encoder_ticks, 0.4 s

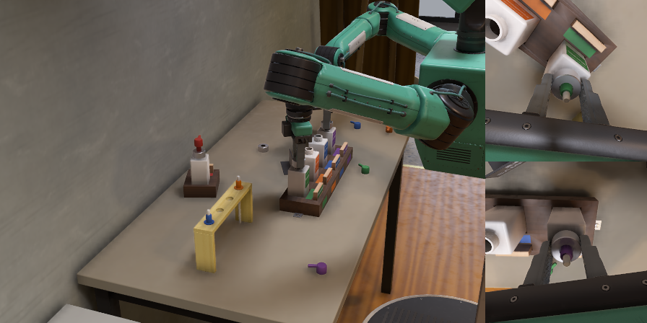R joints 101 37 -101 121 -84 82 -113, 462 -114 135, -1 0 -100, 27 -96 0, 35. L joints 122 43 -124 128 -78 68 108, 443 185 138, 0 0 -100, -55 84 0, 34. Torso joints 573. Base. Camera -104 1645 867, 40 -81 -43, -90 -43 -3
3195,2469,904,3426,1087,2984,768,35,3431,2541,634,3500,1157,2821,3282,34,573,0,0,2048

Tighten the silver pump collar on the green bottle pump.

3206,2469,889,3427,1092,2970,1326,25,3403,2551,666,3499,1144,2844,2730,25,572,0,0,2048
